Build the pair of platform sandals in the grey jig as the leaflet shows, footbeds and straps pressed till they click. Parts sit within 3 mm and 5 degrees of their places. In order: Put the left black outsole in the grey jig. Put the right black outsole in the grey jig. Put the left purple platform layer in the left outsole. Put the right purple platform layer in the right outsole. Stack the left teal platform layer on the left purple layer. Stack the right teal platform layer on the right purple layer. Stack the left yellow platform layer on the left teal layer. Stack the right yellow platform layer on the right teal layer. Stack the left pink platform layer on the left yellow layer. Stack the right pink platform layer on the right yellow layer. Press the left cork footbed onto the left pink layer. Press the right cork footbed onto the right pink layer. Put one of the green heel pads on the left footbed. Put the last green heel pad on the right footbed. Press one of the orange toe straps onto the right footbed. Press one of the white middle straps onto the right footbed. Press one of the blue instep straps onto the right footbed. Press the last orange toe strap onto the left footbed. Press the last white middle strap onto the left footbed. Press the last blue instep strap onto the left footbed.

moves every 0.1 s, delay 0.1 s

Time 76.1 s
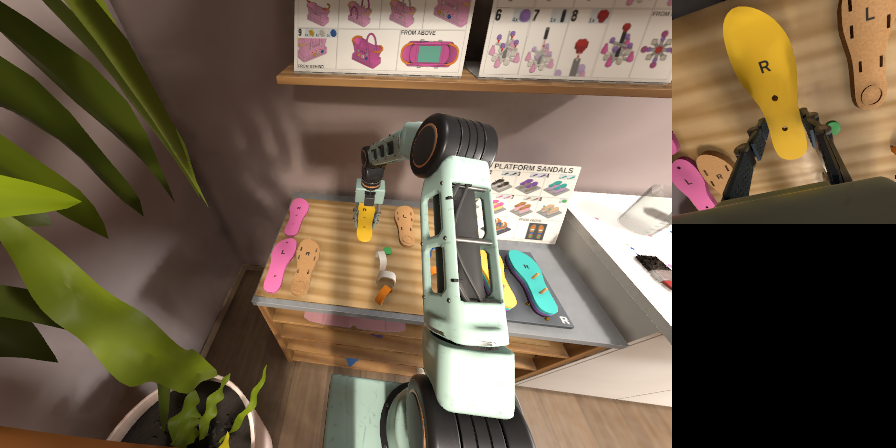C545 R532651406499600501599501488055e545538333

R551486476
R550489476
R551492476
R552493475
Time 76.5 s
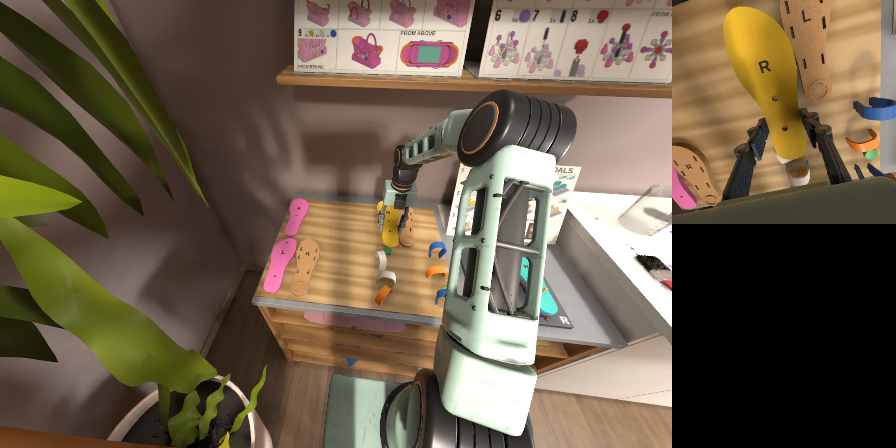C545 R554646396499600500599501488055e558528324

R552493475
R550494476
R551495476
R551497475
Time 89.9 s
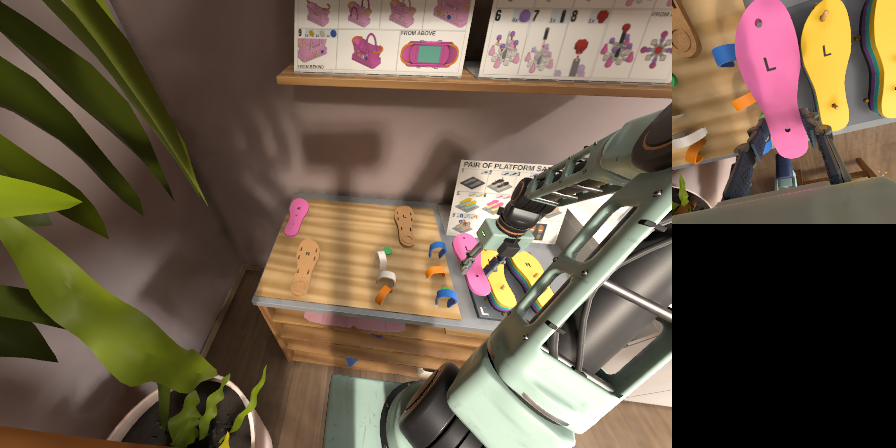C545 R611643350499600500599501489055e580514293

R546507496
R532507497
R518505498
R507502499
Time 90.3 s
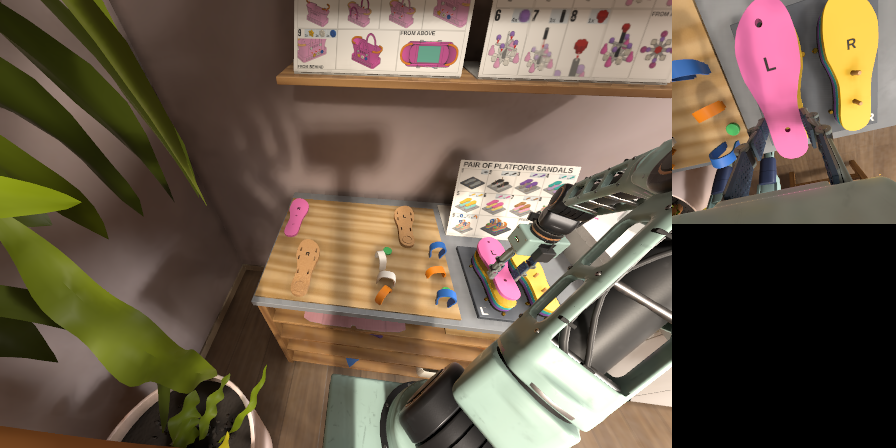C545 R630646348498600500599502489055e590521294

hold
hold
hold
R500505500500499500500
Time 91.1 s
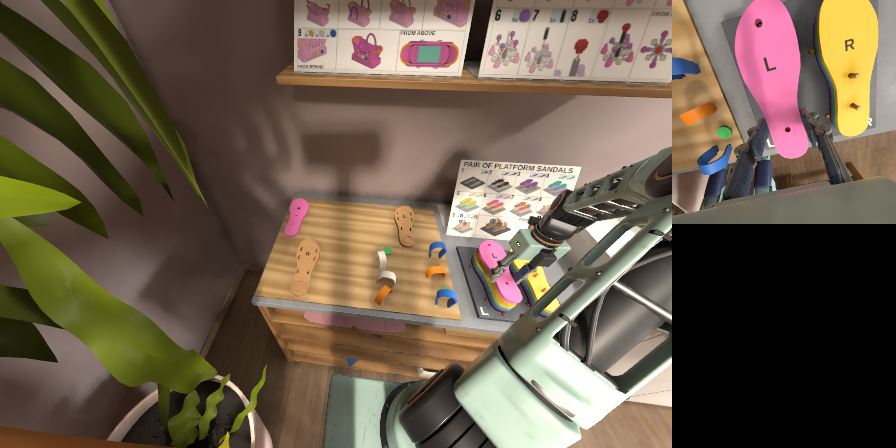C545 R632650348499600500600501491055e592523294

hold
hold
hold
R500503500
R500507500
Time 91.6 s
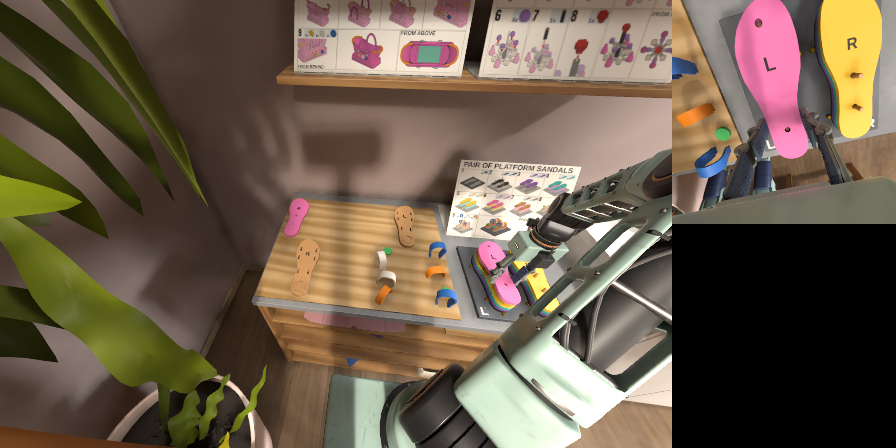C545 R632651348499600500600501490055e593523295

R500508500
R500506500500500500518
hold
hold
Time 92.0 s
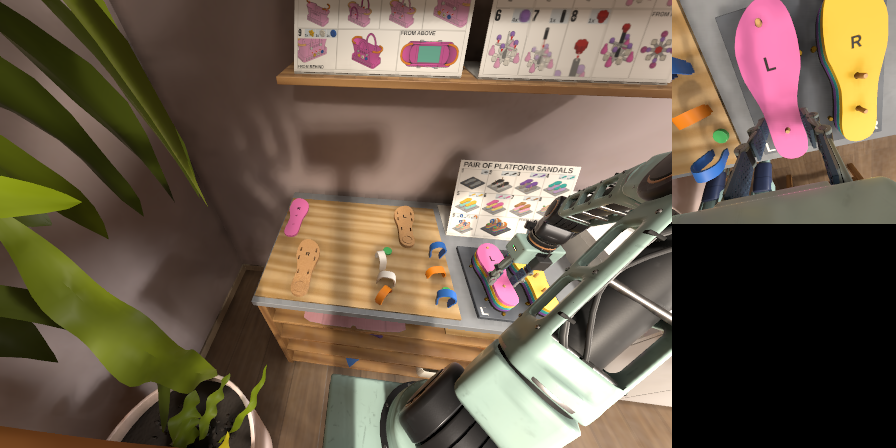C545 R632654348499600500600501490055e593525296

hold
R499499500
R499490501
R496481502
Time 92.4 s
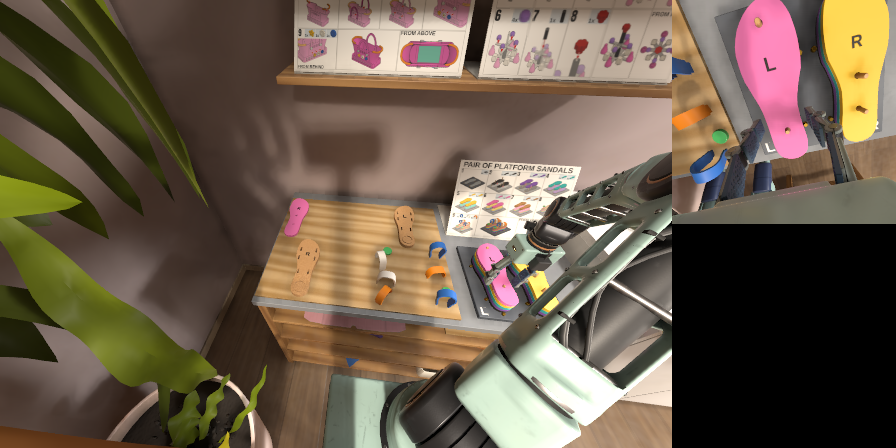C545 R632654348499600500600501490073e593525296

R485477507501500500500
R472480512
R461488518501500500500e482487501
R453496521502500500500
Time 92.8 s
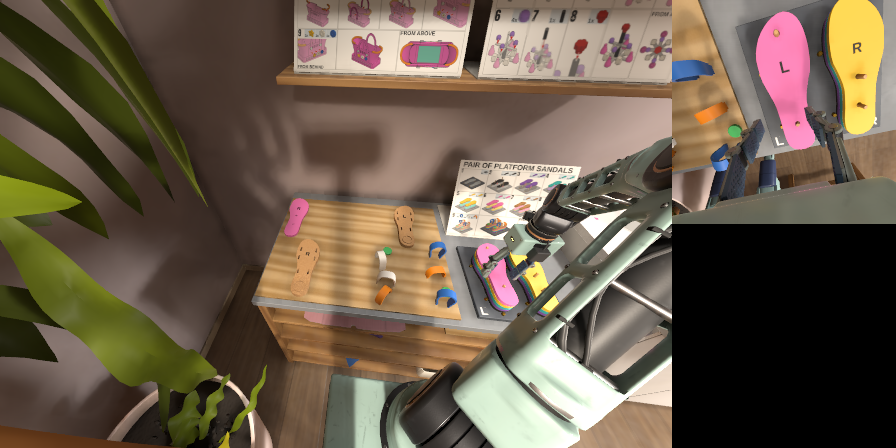C545 R625645351499600501600501491073e588519294

R450500523502500500500
R449501523502500500500
R449502523502500500500
R450502522502501501500
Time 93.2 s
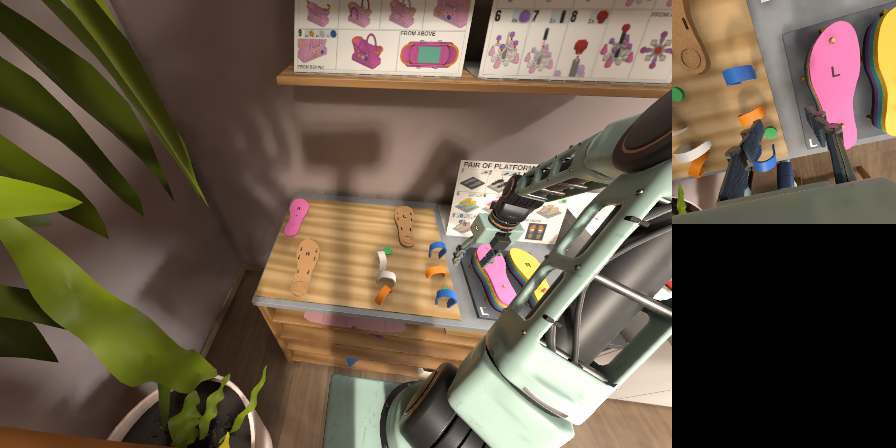C545 R604645360500600504600500490073e579516298

R449501522503500501500
R450501522503500500500
R450501522502500500500
R450502523502500500500
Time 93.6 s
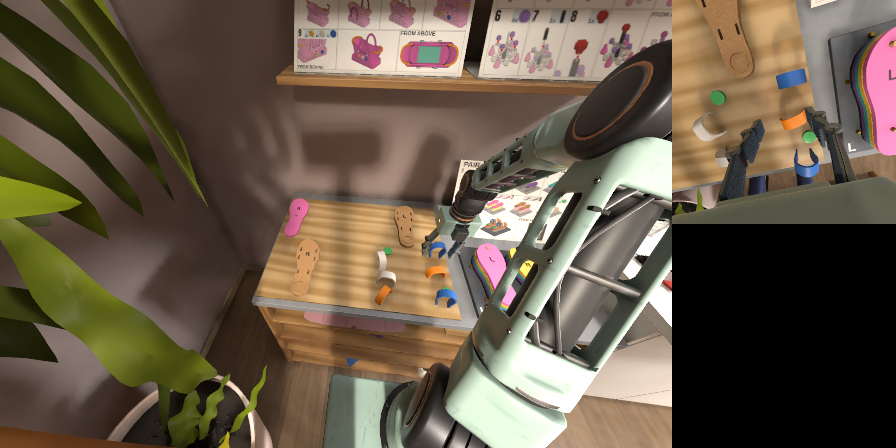C545 R582645369500600508599501490073e569514303

R451502522502500500500
R450501522503500501500
R450501523503500501500
R449502523502500500500
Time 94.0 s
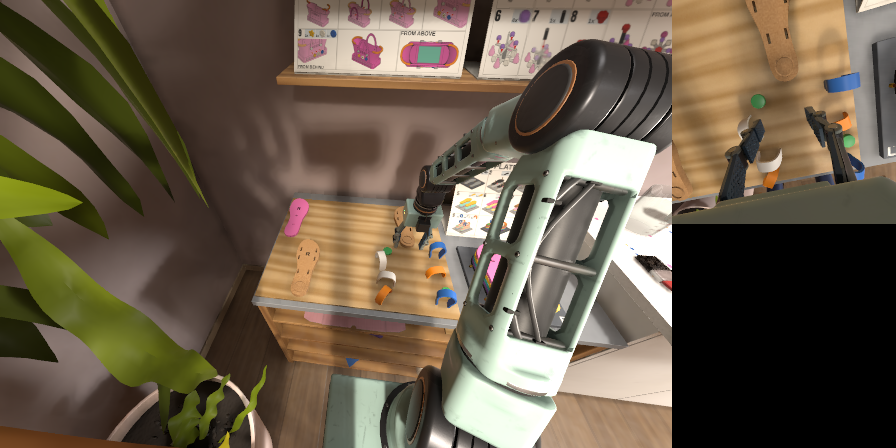C545 R561646379500599510599501490073e559515309

R449503522502500500500
R450503522503500500500
R451503522503500500500e477510514
R450504522502500500500e477512514
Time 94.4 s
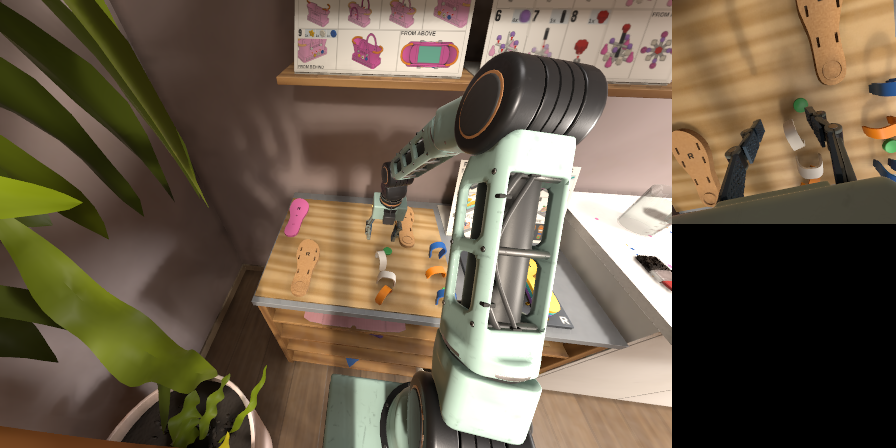C545 R539647388501599514599501489073e548518315

R449503522503500500500
R449503522503500500500
R450503522503500500500
R450503523
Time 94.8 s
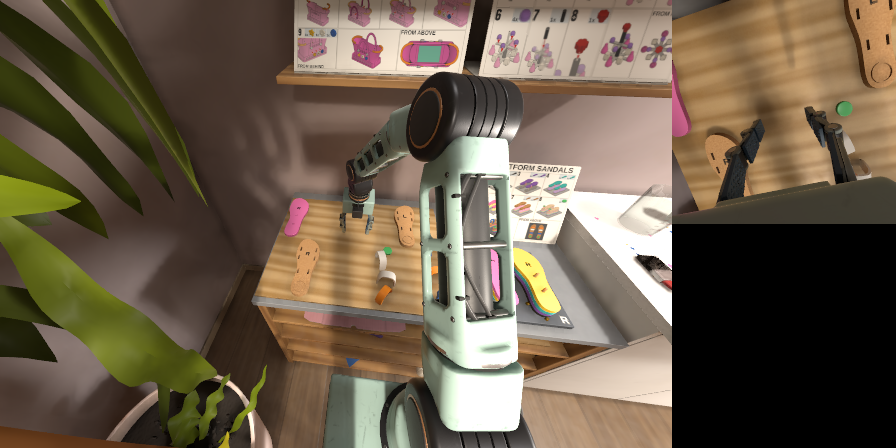C545 R517648398501599517599501489073e536523322

R450503522503500500500
R449503522503500500500
R449503522503500500500
R449503522503500500500
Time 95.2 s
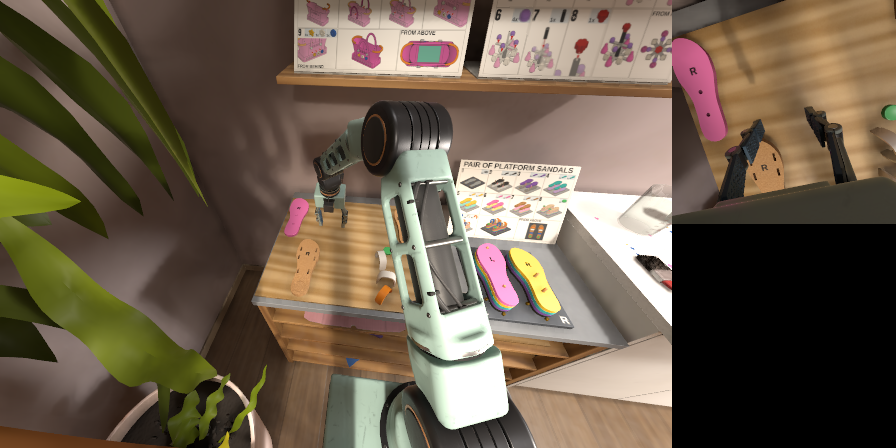C545 R495650407502598520599501489073e523531327

R450503521503500500500
R449503522503500501500
R450504522503500501500
R454503520503500500500
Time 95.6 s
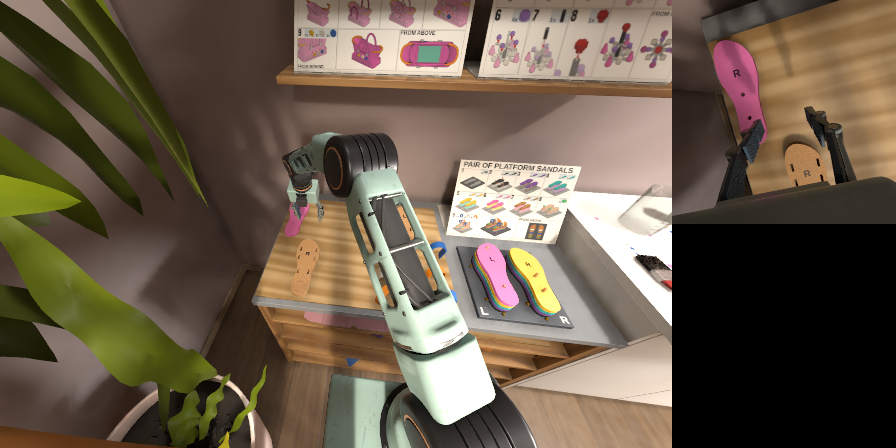C545 R473651417502597523599501488073e510545332

R464502515
R477501510
R489500506502500501500
hold
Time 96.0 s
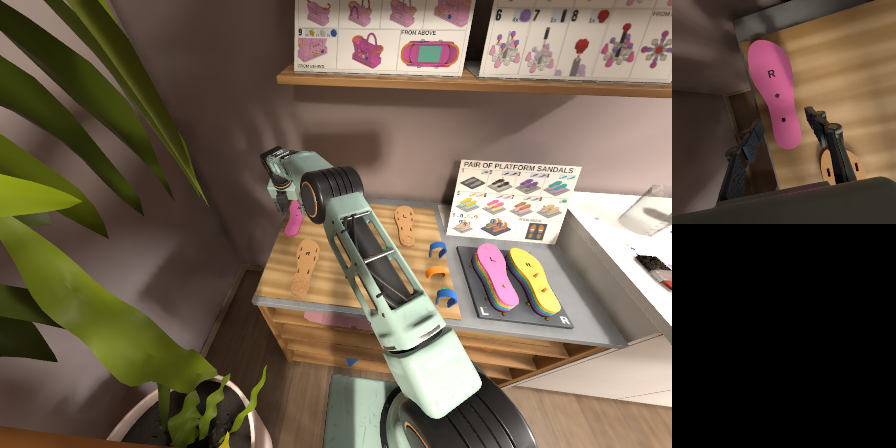C545 R458652423502597524599501488073e500560334

hold
hold
hold
hold
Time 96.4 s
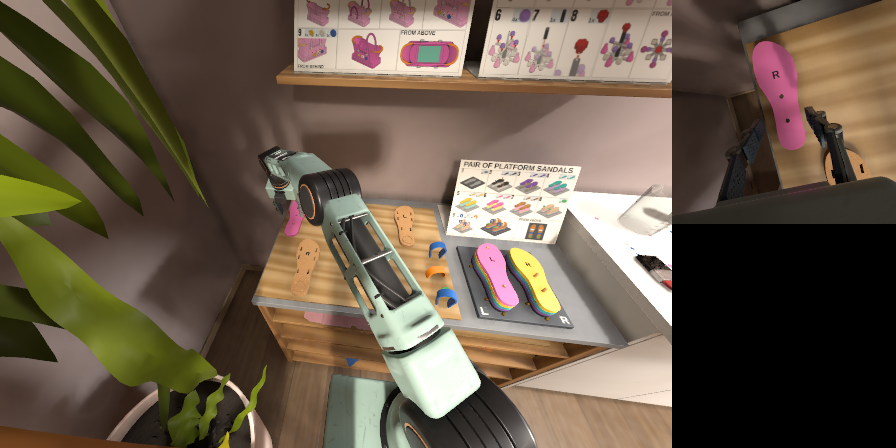C545 R457652424502597526599502488073e500560334

R501509500
R501518500499500499500
R502525500
R501525501
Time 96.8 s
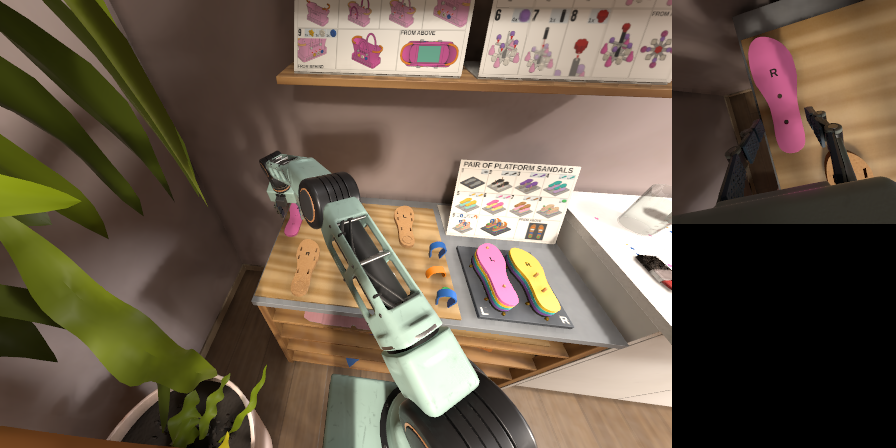C545 R457657424502597525599501488073e500562334

R501521500
R500515500
R499507500
R500503500
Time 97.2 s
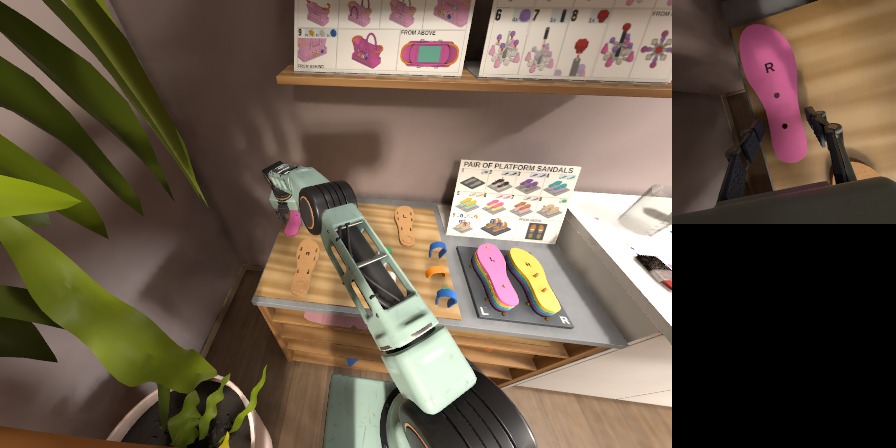C545 R457665424502597525599501488073e499568336

hold
R500500500500500500460
R500500500500500500460
R500500500500499500460
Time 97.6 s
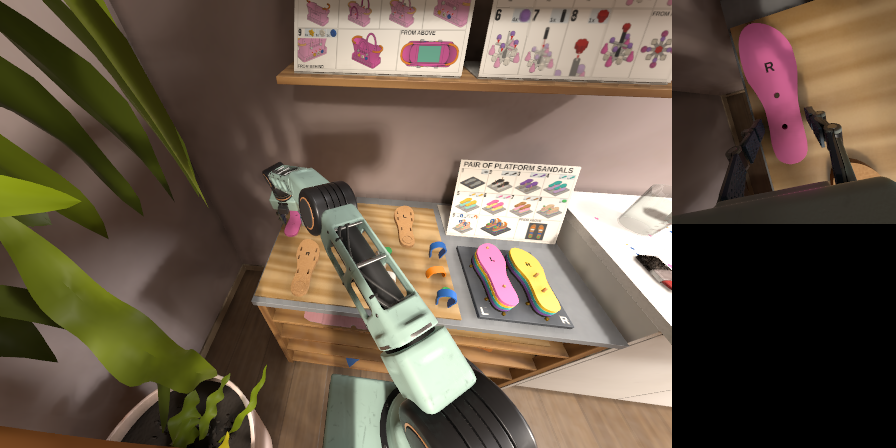C545 R457666424502597525599501488068e499568336

R500500500500500500460
R500500500500500500490
R500500500500500500490
R501498500500500500490
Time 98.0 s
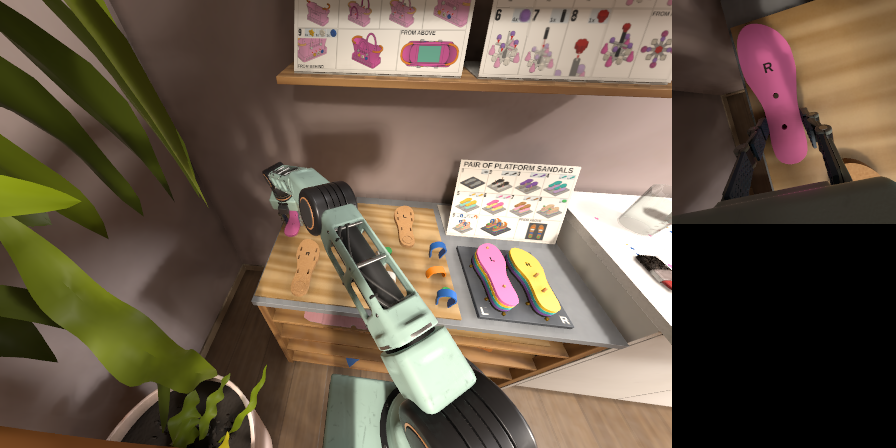C545 R457666424502597525599501488055e499568336

R504490499
R509482497
R523479491
R538481485e526451494
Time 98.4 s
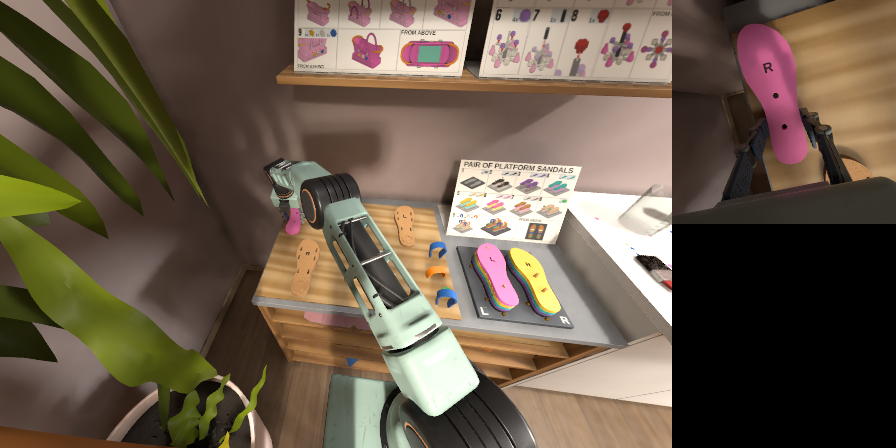C545 R460661423502597525599501488055e500563335

R548484481
R552488480
R552492479
R553492479
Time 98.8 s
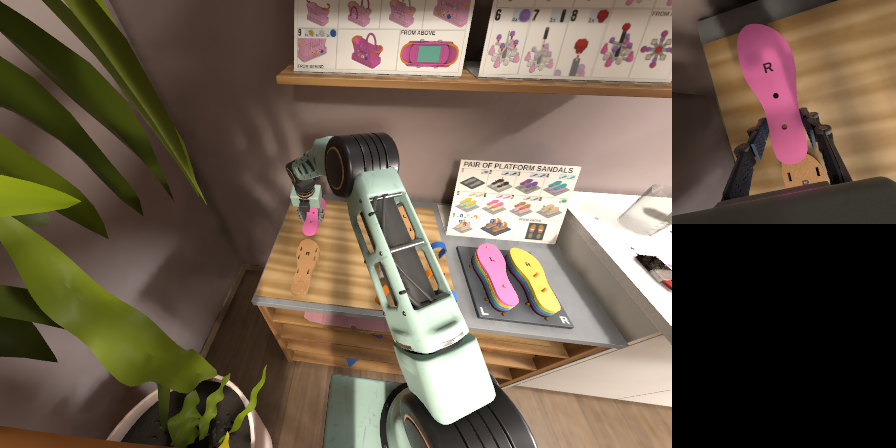C545 R480655415502597526599501489055e512543331

R552492479
R551492480
R551492480
R552492479
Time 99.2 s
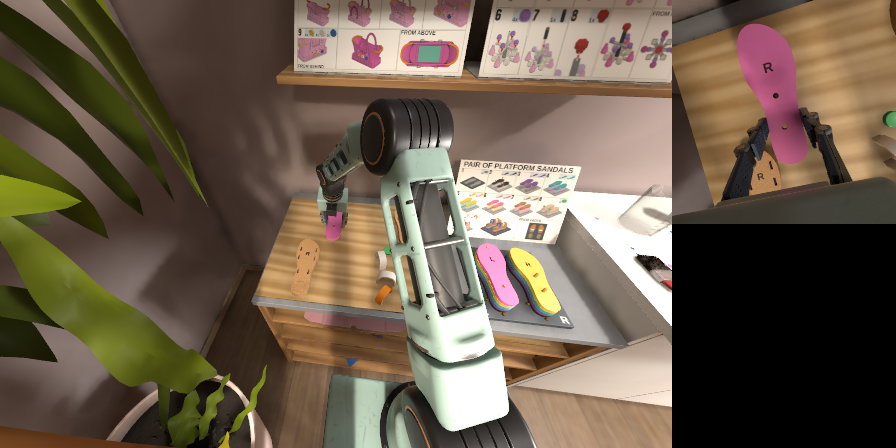C545 R503651406502597526599501489055e525529325

R552492479
R551492480
R551492480
R551493480
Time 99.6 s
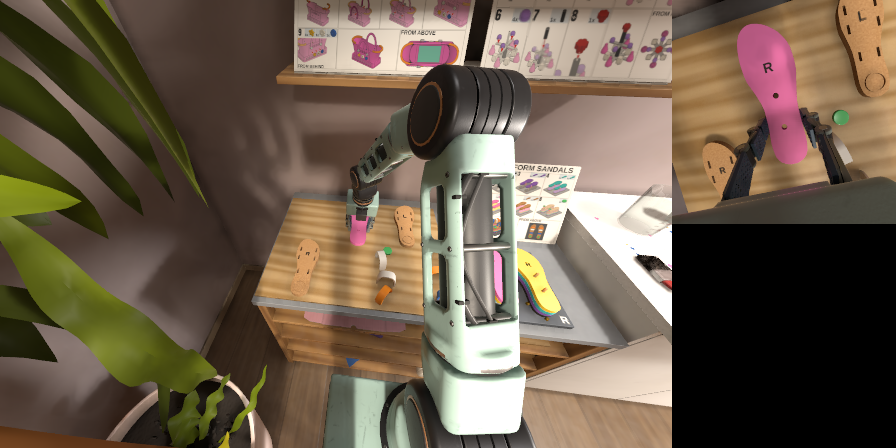C545 R525647397502597526599501489055e537520318

R552494479
R551494479
R551495479
R552495480
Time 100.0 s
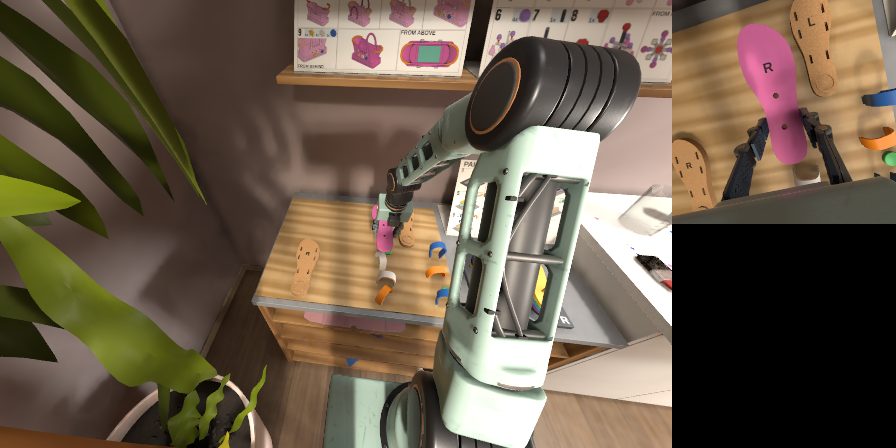C545 R548645388502597526599501489055e549514311

R553495479e533494481
R552495479e532496480
R552496479e528497481
R551496480
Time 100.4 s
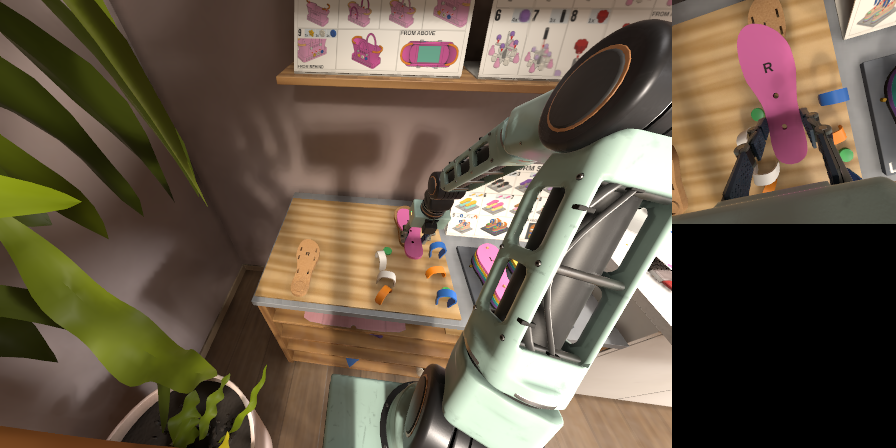C545 R570643379502597526599501489055e563511302

R552497479
R553499479
R552500479
R553501479
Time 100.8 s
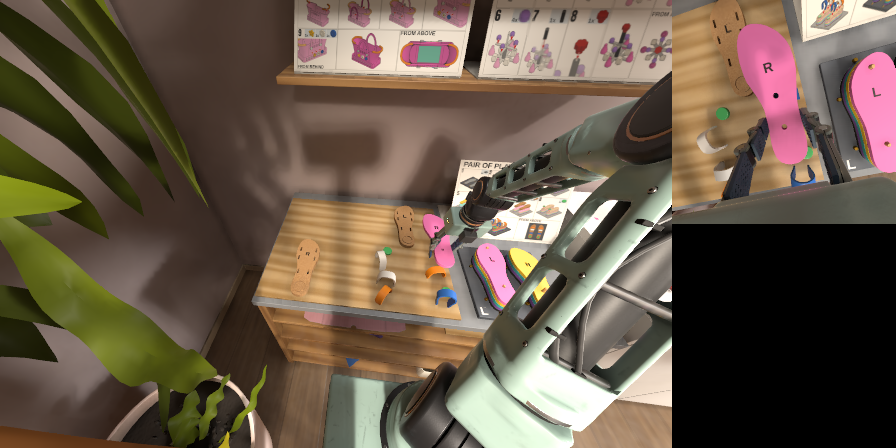C545 R593642371502597526599501489055e574511294

R551502479
R552502479
R551502479
R551502479
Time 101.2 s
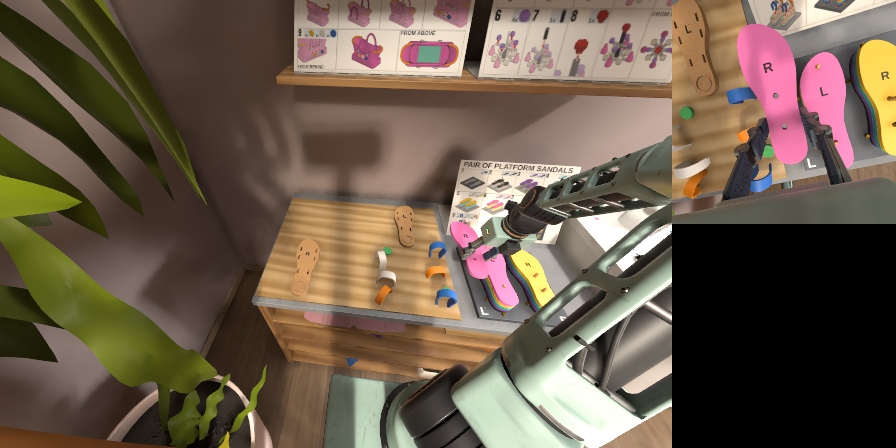C545 R616642362502597526599501489055e586514287

R552502479
R553502479
R551503480
R551503480
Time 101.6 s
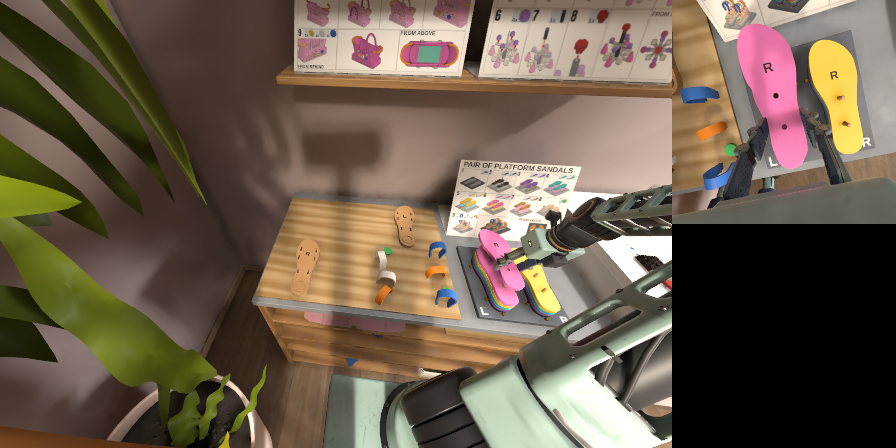C545 R638643353501597526599501489055e596520280

R550504479
R547505480
R536506485
R524506491
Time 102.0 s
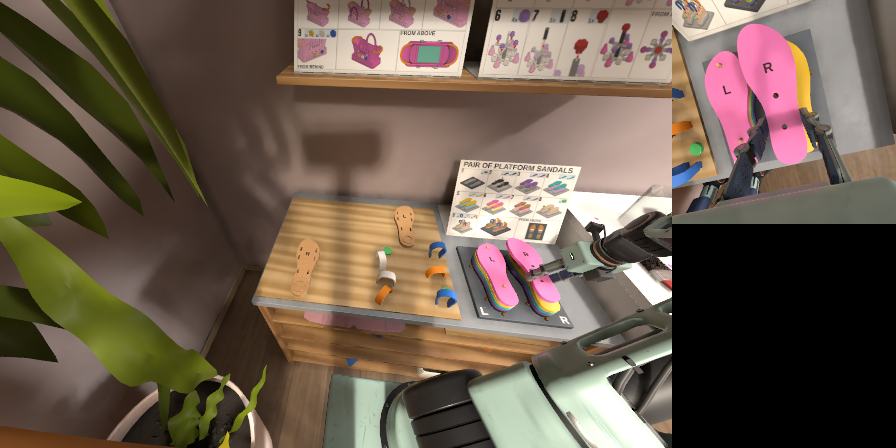C545 R659645345502597526599501489055e606528275

R510503497
R503500499
hold
hold
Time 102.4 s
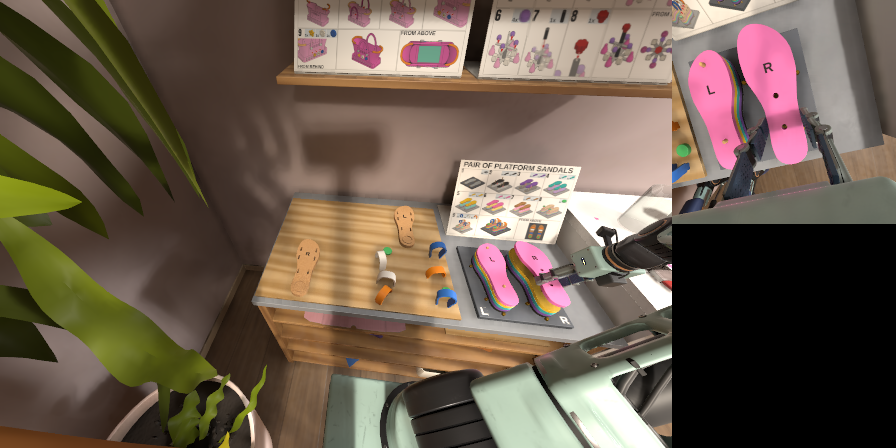C545 R664646343502596526599501489055e609531274

R499505500500501500500
R499509501
R500510501500501499500
R500508500
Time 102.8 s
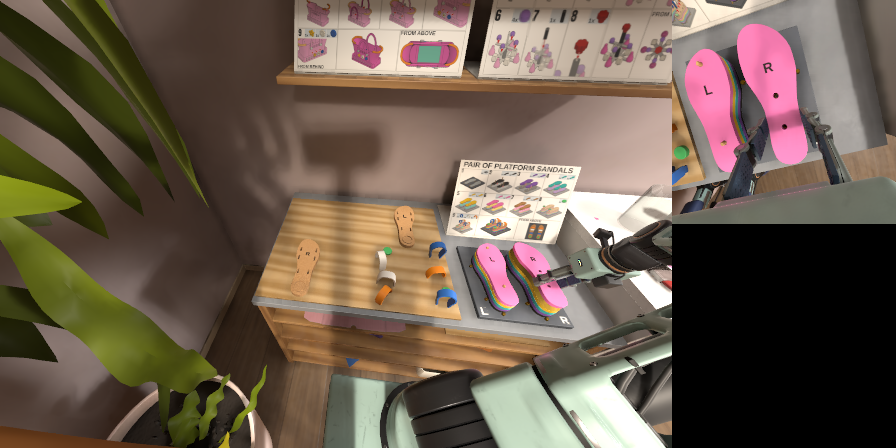C545 R663649344503597526599501488055e609531274

R500505501
hold
hold
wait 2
R500503500
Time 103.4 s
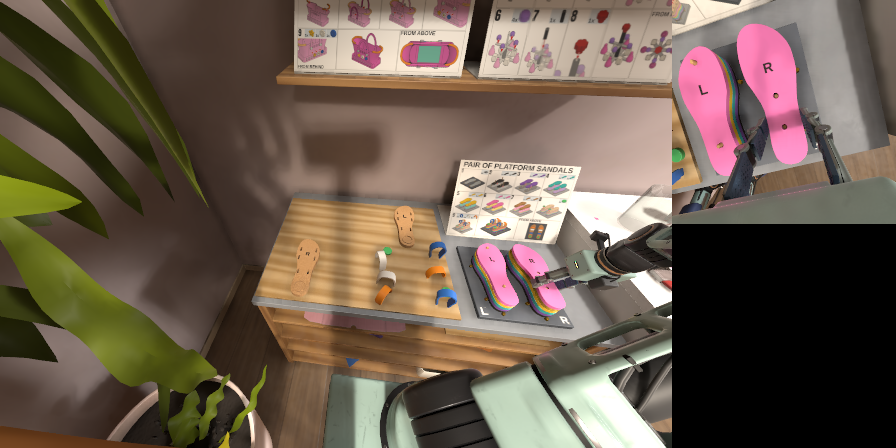C545 R663650343503597526599500487055e610532275

R500506500e504505498
R500508500
R500506500500500501518
hold
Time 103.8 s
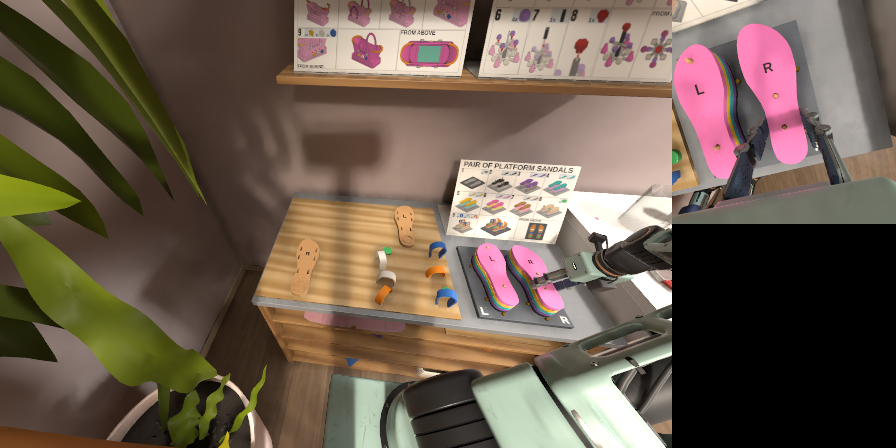C545 R663652344503597526599500487055e611533275

R500502500500500500500
hold
R499498500
R498490501
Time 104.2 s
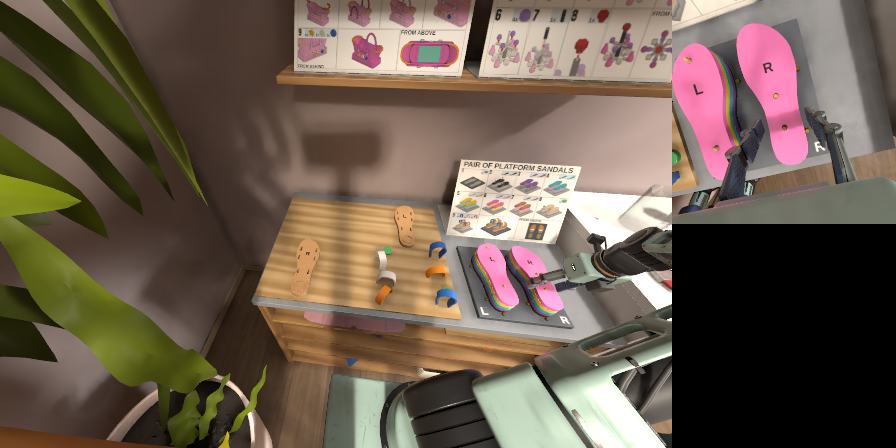C545 R663653344503597526599500487073e611534275

R495483504
R485483512499500500500
R475486521498500501500
R466492527496500501500
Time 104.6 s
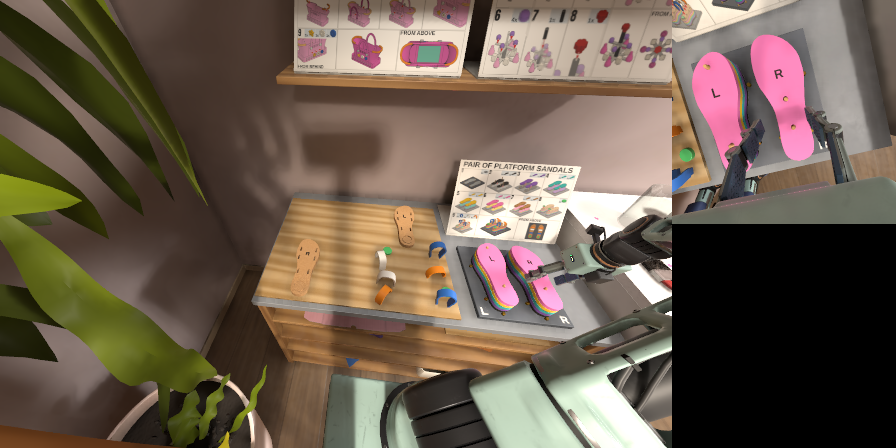C545 R659647347503597525599500488073e608530276

R460495530496500501500
R457496533496500500500
R458496533497500500500
R458497533497500501500
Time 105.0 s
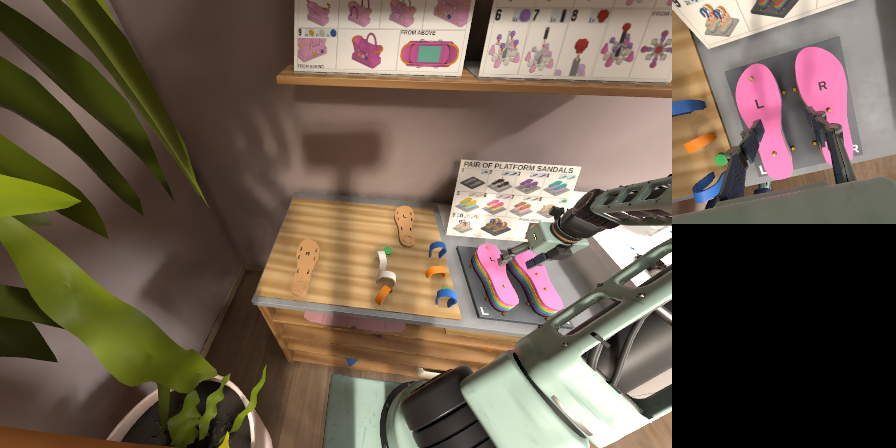C545 R642644360502598519599500487073e600526286

R458497532496500501500
R459497532496500501500
R458497533497500501500
R458497532497500501500
